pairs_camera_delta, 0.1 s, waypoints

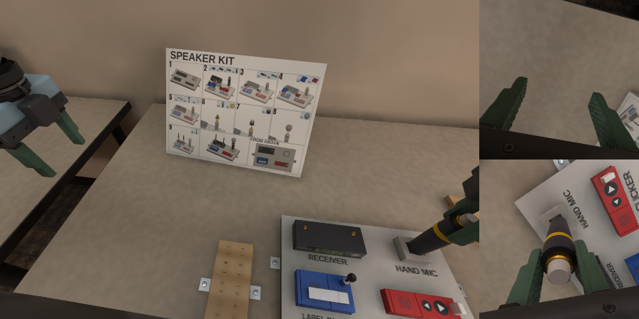R 362 111 340, 0 66 75, -45 67 -59, 34. L -319 -11 367, 0 66 75, 13 -74 66, 69. Base. Camera 480, 0 -66 -75

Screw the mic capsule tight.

R: position x=+1 y=+0 z=+0 rotation rx=+0.0 ry=-7.3 rz=-8.2 grip=+13 | L: position x=+1 y=+0 z=+0 rotation rx=+0.3 ry=-0.2 rz=+0.0 | base forward=+0 left=+0 turn_left=+0.0
